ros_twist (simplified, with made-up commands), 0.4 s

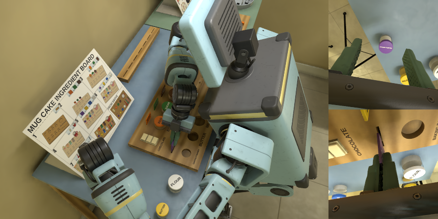R 288 199 83, 1 42 -91, -100 1 0, 3. L 413 447 146, 0 0 -100, -59 -81 0, 64. Base. Camera 143 640 941, 22 -54 -81, -93 -37 -1

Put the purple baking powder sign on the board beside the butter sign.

right_twist: {linear: {x: -0.001, y: 0.000, z: -0.008}, angular: {x: 0.00, y: 0.00, z: 0.00}}
right_gripper: {position: 0.000}
left_twist: {linear: {x: 0.000, y: 0.000, z: 0.000}, angular: {x: 0.00, y: 0.00, z: 0.00}}
left_gripper: {position: 0.064}
cmd_vel: {linear: {x: 0.000, y: 0.000}, angular: {z: 0.000}}
